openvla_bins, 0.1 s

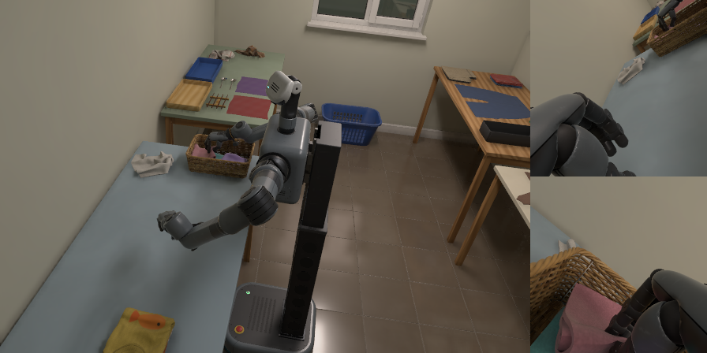R -293 -138 2280, -43 71 56, -90 -41 -16, 3, tips 9 32 123, 24 48 124, 6 54 127, -13 50 122. L -349 207 1608, -19 66 73, 40 73 -55, 28, tips 17 -25 124, 25 -68 125, 6 -69 124, -15 -69 121. Base. Camera 2098, 9 -82 -57

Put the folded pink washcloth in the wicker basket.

132 131 129 128 128 128 0 128 128 128 128 128 128 128 128 128 128 128 128 128 128 128 128 128 128 73 128 128 128 128 128 128 128 128 128 128 128 128 128 128 128
